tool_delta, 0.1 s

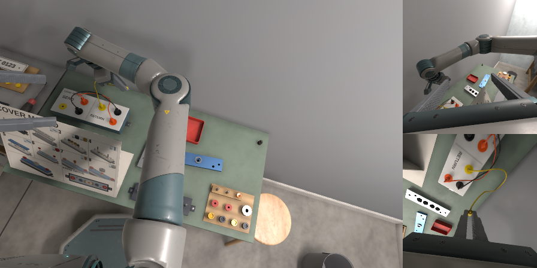R -176 812 534, 33 94 9, -18 -3 98, 13. L -290 532 290, 84 42 34, 43 -13 -89, 128. Base. Camera 983, 16 91 39, 98 -18 0

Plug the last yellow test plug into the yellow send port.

R570527458497532497488 L500500500500500500500 B500500500
